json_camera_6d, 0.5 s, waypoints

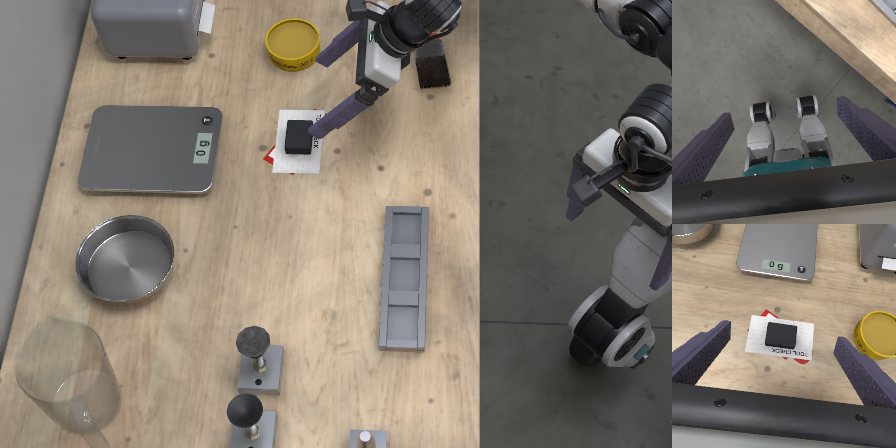R -21 -200 1667, -59 38 71, 7 -85 52, 128. L 356 25 1377, 6 52 85, -66 -62 43, 128. Camera 1439, -6 -52 -85
{"right": {"position": [-0.021, -0.200, 1.667], "rotation": [-0.802, -0.357, -0.479, 0.068, -0.851, 0.520], "gripper": 0.128}, "left": {"position": [0.356, 0.025, 1.377], "rotation": [-0.752, 0.584, -0.306, -0.656, -0.621, 0.428], "gripper": 0.128}}

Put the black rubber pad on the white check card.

{"done": true}
